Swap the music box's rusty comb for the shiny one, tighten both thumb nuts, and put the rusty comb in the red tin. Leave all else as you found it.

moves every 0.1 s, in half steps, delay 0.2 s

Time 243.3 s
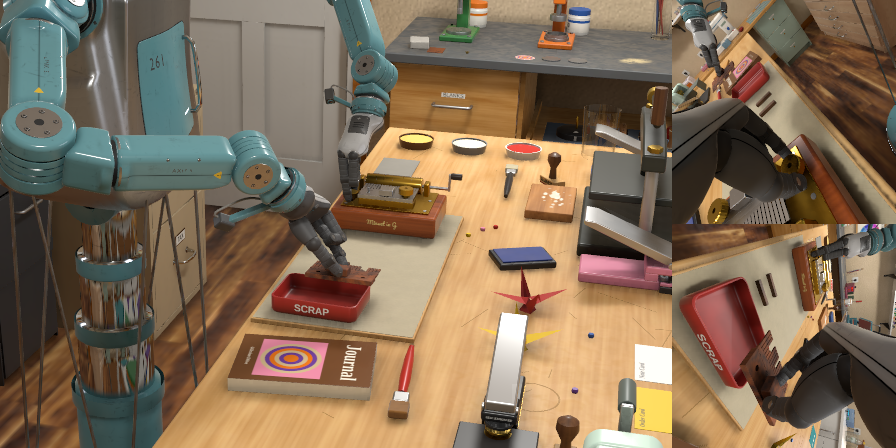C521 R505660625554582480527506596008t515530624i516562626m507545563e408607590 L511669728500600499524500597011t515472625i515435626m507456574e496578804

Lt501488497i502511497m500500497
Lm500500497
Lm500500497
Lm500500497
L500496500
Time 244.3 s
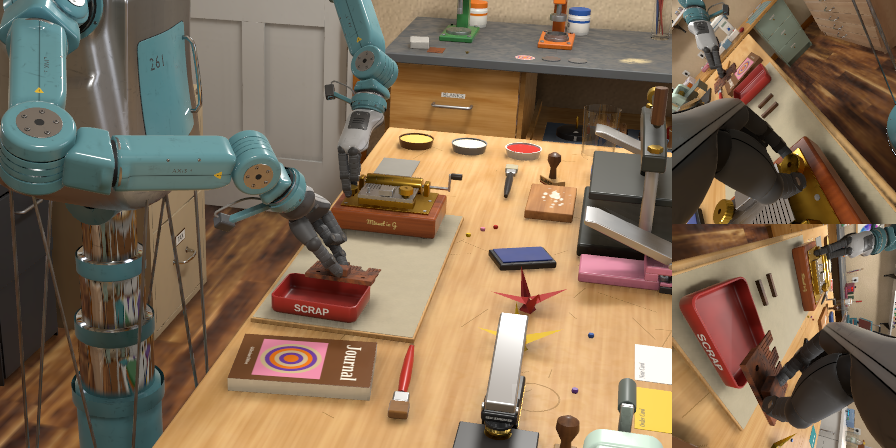C521 R505660625554582480527506596008t515530624i516562626m507545563e408607590 L511665728500600500524500597010t515470624i516435625m507456565e496574805

L537482486501500502500m500499499
L535496487
L526500488
Rt502515496 L512502493
hold
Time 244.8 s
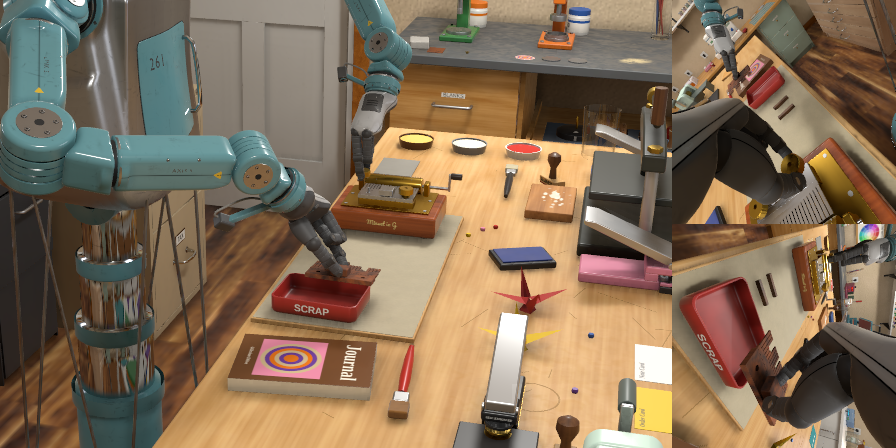C521 R505660625554582480527506596008t515530624i516562626m507545563e408607590 L518658726499600500524500597010t515470624i516435625m507455563e497574801

hold
hold
L501504502
L503510500
L502512499
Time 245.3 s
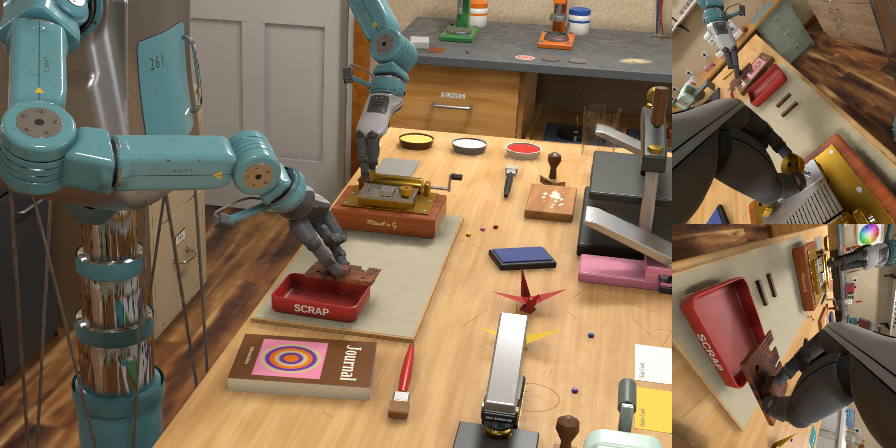C521 R505660625554582480527506596008t516530624i516562626m507545563e408607590 L519658725499600500524500597010t515470624i516435625m507455563e498574801

L500512500
L500510500
L500510500
L500512500
L500512500
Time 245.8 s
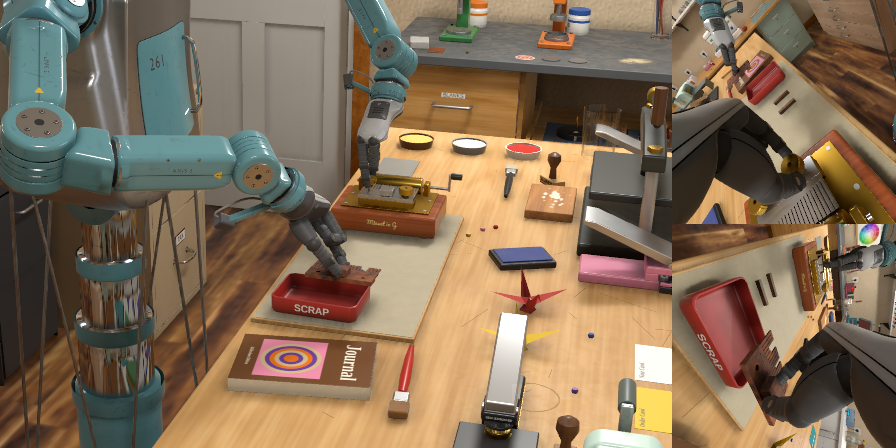C521 R505660625554582480527506596008t516530624i516562626m507545563e408607590 L519661725499600500524500597010t515470624i516435625m507455563e498576800

L500510500
hold
hold
Lt501493498i501507498m500500501
Lt500502500i500498500m500500502
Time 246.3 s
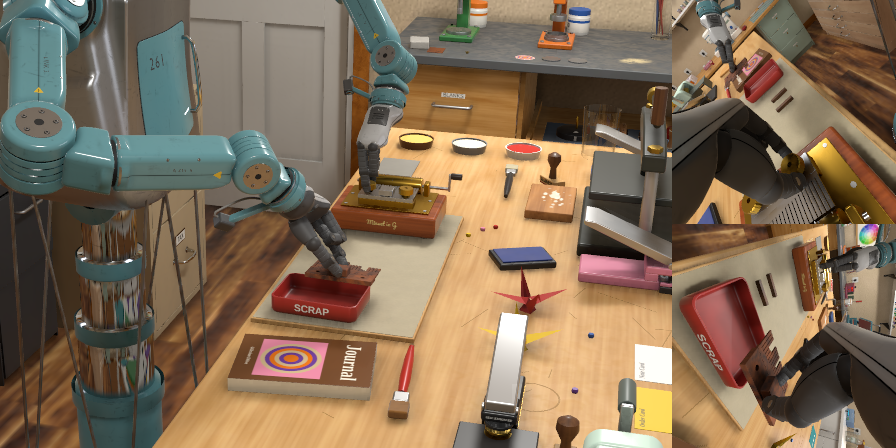C521 R505660625554582480527506596008t516530624i516562626m507545563e408607590 L519664725499600500524500597011t516471624i516435625m507455563e498577800

Lt500505500i500495500m500500503
hold
Lt501502500i499498500m500500502
Lm500500502
Lt502500500i499500500
Lt501496500i500504500m500500502
Lt501491499i501509499
Lt500487498i501513498
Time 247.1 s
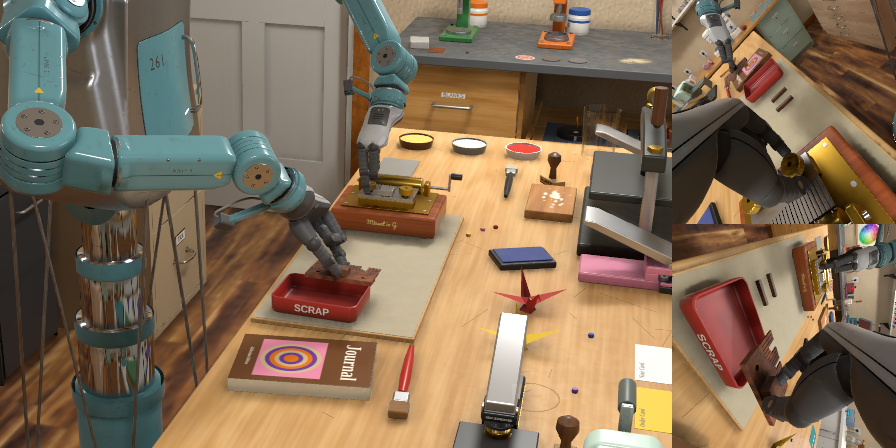C521 R505660625554582480527506596008t516530624i516562626m507545563e408607590 L519664725499600500524500597016t517474624i515431625m507455568e498577800

Lt498488497i502512497
Lt497489497
Lt497489497i503512497m500500501
Lt496488497i504512497
Lt495487497i505512496
Lt495486498i505513497
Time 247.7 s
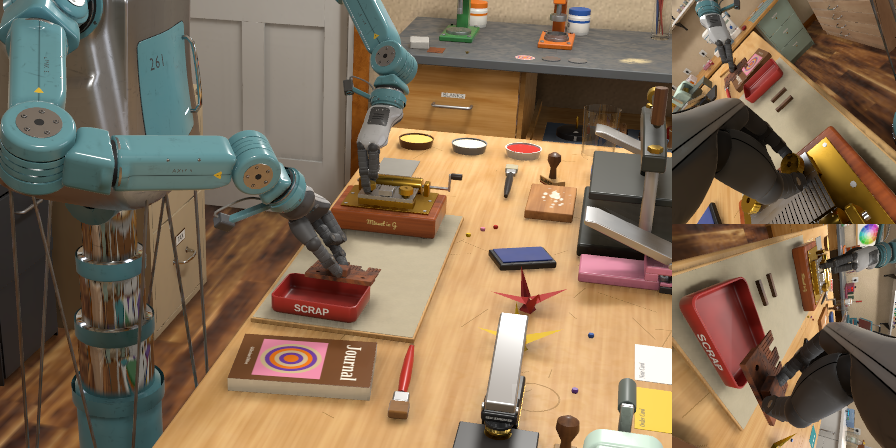C521 R505660625554582480527506596008t516530624i516562626m507545563e408607590 L519664725499600500524500597010t515470624i517435626m507455569e498577800

Lt497485498i504514497
Lt498485498i502514497
Lt500485497i500514496
Lt496497499i502503499
Lt496500500i503500500
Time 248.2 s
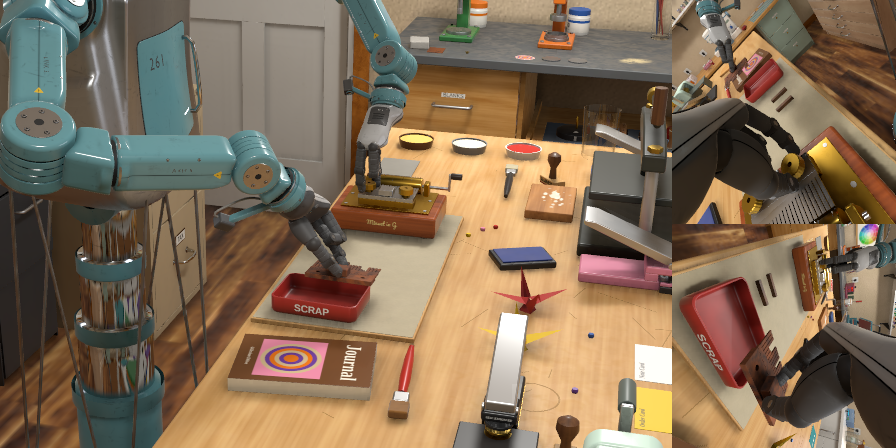C521 R505660625554582480527506596008t516530624i516562626m507545563e408607590 L519664725499600500524500597004t505466625i527439626m507455569e498577800

Lt496502500i504499500
Lt499503500i501497500
Lt504507500i494494500
Lt511508500i487492500
Lt515506500i485494500
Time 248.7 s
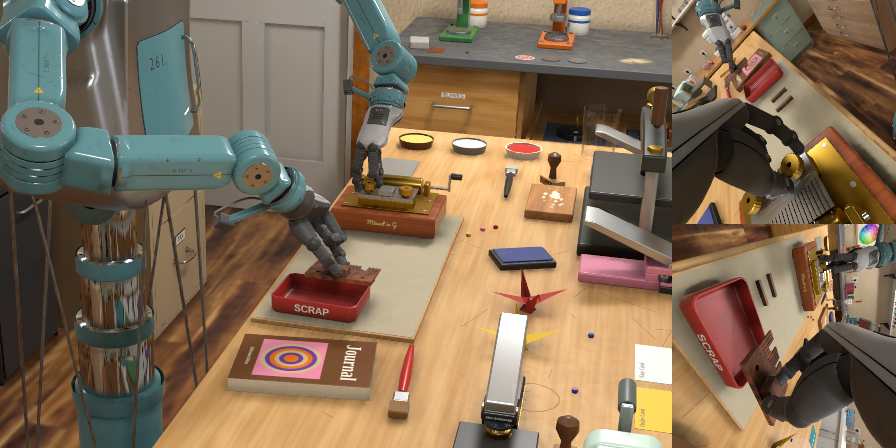C521 R505660625554582480527506596008t516530624i516562626m507545563e408607590 L519664725500600500524500597006t501468625i531438626m507455569e498577800

Lt512501499i490499499
Lt506495499i496506499
Lt502489498i500512498
Lt500487498i501513498
Lt498489497i502512497
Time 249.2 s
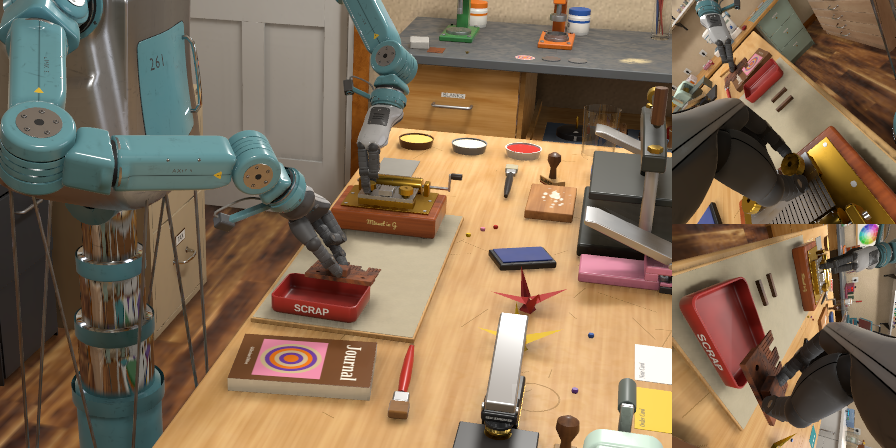C521 R505660625554582480527506596008t516530624i516562626m507545563e408607590 L519664725500600500524500597012t517472624i515434625m507455569e498577800

Lt497489497
Lt497488497i504512497
Lt496488497i505512496
Lt495487497i505513496
Lt496486498i504513497
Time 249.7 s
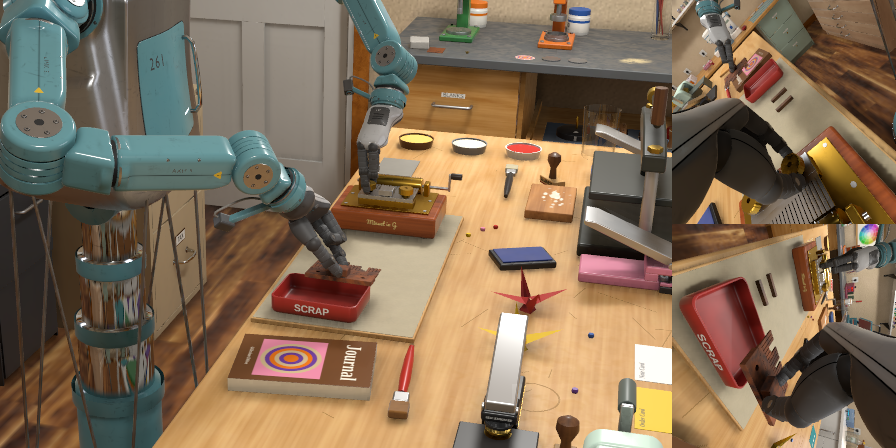C521 R505660625554582480527506596008t516530624i516562626m507545563e408607590 L519664725499600500524500597010t513470624i519436626m507455569e498577800

Lt498485498i503514497
Lt499485498i501514497
hold
Lt496498500i503502500
Lt495502500i504499499
